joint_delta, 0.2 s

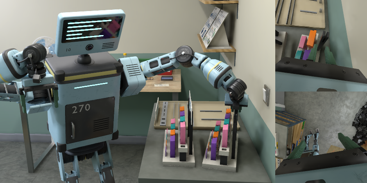R joints 133 56 -83 106 116 -115 57, 380 -300 411, 0 -1 -100, 0 -100 1, 110. L joints -38 135 3 63 -70 84 -53, 393 694 215, -47 47 -75, 71 71 0, 26. Torso joints 491. Base. Camera 1671 -541 833, -85 44 -28, 46 89 -3

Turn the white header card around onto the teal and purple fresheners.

R500500500500500500500500 L506507502497504511497500
